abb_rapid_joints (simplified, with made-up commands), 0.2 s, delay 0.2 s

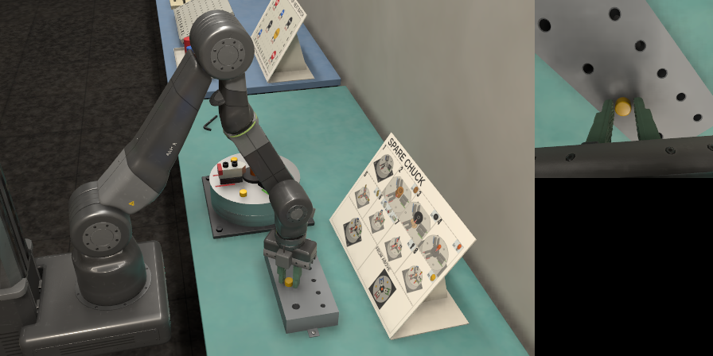R joints -5 45 108 0 27 -48, 452 -33 60, 0 0 -100, 79 -61 0, 24. Torso joints 509. Base. Camera 195 -969 1051, 17 79 -59, 98 -22 0
MoveAbsJ [-4.7,45.1,108.1,-0.1,26.8,-47.5], v10, fine, tool0;
g_MoveTo 24.1;
Set_torso [508.7];
Set_base [0.0,0.0,0.0];

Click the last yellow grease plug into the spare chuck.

MoveAbsJ [-4.9,43.4,108.1,-0.1,28.5,-47.4], v40, fine, tool0;
g_MoveTo 0.5;
Set_base [-0.1,-0.1,0.0];
